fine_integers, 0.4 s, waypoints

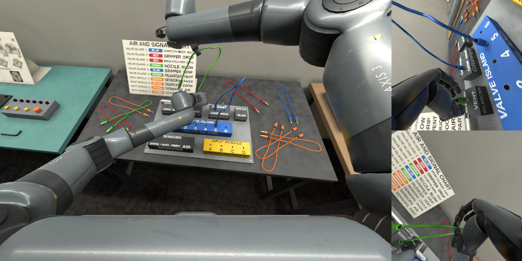R 720 -12 363, 1 -35 -94, 100 -1 1, 0, tips 16 36 107, 24 53 108, 6 45 64, -14 43 56. L 677 -7 100, 53 19 -82, -39 92 -4, 26, tips 16 -25 124, 25 -68 124, 6 -68 124, -16 -85 121. Base. Head 0 57. Camera 120 0 715, 54 0 -84, 0 -100 0
71955,-1222,36345,20362,20122,-3535,0,1647,3632,10721,2450,5319,10845,560,4506,6352,-1359,4313,5618,67718,-658,10014,-5240,24890,1071,2614,1626,-2538,12369,2542,-6770,12409,560,-6836,12384,-1603,-8538,12137,0,0,0,-6,9994

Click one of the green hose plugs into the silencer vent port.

71945,-1242,36322,20354,20166,-3526,0,1834,4225,10444,2450,4743,10502,560,4508,6344,-1339,4265,5637,67587,-733,10553,-5286,24918,1034,2456,1642,-2524,12352,2554,-6704,12439,560,-6766,12455,-1580,-7787,12137,-13,0,-4,-5,9988
